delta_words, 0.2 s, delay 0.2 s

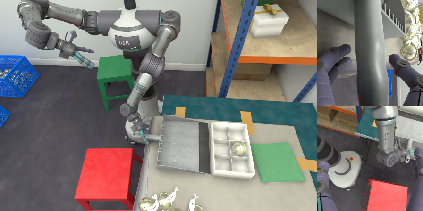R -280 420 557, 73 67 11, 23 -10 -97, 83, tips 0 -50 96, 8 49 97, -8 49 97. L -96 741 372, 50 44 -74, -14 -81 -57, 38, tips 0 25 96, 8 -25 97, -8 -24 97. Camera 776, -6 79 61, 100 7 0

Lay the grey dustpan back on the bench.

R right 0 L right 1 up 14 away 23 open 35t500519500i500481500m500481500
